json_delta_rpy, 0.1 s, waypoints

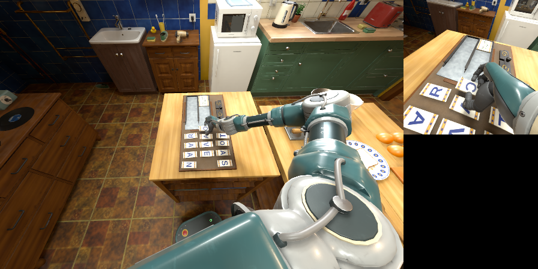R 557 -228 36, 17 47 -87, 94 -34 0, 18, tips 17 24 107, 17 69 108, 7 45 63, -10 43 56, -22 42 51. Base. Head -22 56. Camera 120 -32 684, 52 -21 -83, -38 -93 0

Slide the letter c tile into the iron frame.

{"arm": {"position": {"x": 26.5, "y": -12.2, "z": -5.9}, "rotation": {"roll": -3.0, "pitch": 0.7, "yaw": 0.2}, "grip": 0.03, "thumb": {"thumb_x": 0.0, "thumb_y": 5.5, "thumb_z": -2.1}, "index": {"index_x": 1.0, "index_y": -7.4, "index_z": -3.1}, "middle": {"middle_x": 0.0, "middle_y": 0.0, "middle_z": -0.1}, "ring": {"ring_x": 0.0, "ring_y": -0.2, "ring_z": 0.6}, "little": {"little_x": 0.5, "little_y": -0.4, "little_z": 0.3}}, "base": {"forward": 0.0, "left": 0.1, "turn_left": 0.0}, "head": {"pan": 0.5, "tilt": -0.1}}
